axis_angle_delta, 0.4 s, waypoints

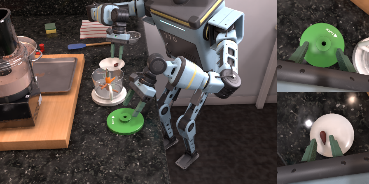R 437 -135 57, 31 18 -93, 52 -86 0, 33. L 669 243 67, 54 -13 -83, -24 -97 -1, 72. Base. Camera 1238 913 801, -54 -59 -60, -74 67 0

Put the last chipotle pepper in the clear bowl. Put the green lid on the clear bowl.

right position: 1.2 0.8 -3.7; rotation: 0.01 -0.01 -1.00 1.1
left position: 2.0 -0.7 -3.5; rotation: 0.76 0.64 -0.03 0.3
base: 0.0 0.0 0.0
